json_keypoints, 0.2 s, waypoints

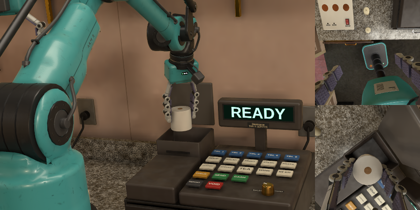R 759 -275 269, 20 12 -97, 49 -87 -1, 59. L 494 58 495, 0 0 -100, 0 -100 0, 116. Camera -637 -530 701, 94 21 -27, 20 -98 -8
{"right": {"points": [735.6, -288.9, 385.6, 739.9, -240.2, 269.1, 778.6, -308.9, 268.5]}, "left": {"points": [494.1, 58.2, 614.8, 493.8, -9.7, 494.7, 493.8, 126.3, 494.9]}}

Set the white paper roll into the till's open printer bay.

{"right": {"points": [754.2, -295.2, 383.8, 758.7, -249.0, 267.1, 799.0, -311.2, 267.5]}, "left": {"points": [492.9, 58.2, 615.2, 492.7, -9.7, 495.2, 492.8, 126.3, 495.3]}}
